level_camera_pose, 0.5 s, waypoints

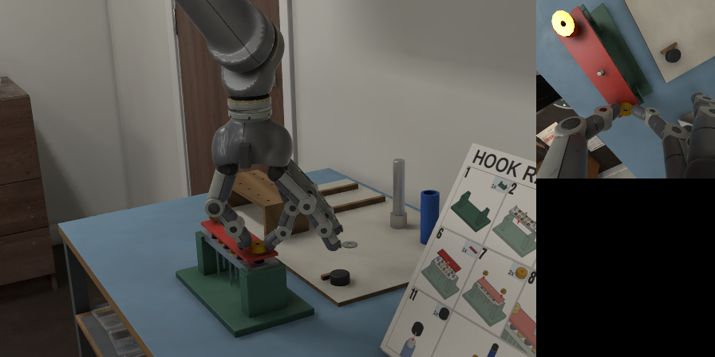R -36 413 1019, 0 100 -1, 99 0 -14, 16, tips 0 -20 174, 30 110 168, 0 19 177, -30 111 167. Base. Camera 540, -2 31 95, 100 5 0
R491603505500600499599500486016t500500500i500500500m500500500r500500500 B500500500

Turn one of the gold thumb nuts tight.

R490604505500600499572499430000t500518493i500487507m500467485r500486508 B500500499
